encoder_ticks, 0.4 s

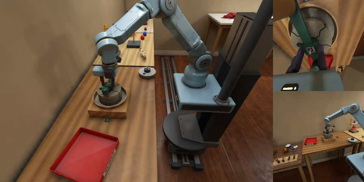R joints -13 38 31 82 -42 77 -65, 550 293 148, 1 0 -100, -100 1 -1, 40. Torso joints 433. Base. Camera 382 834 557, 7 -77 -64, -100 -8 -2
1905,2481,2397,2984,1567,2919,1312,40,433,0,0,2048

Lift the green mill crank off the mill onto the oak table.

1905,2478,2397,2980,1567,2927,1308,30,433,0,0,2048
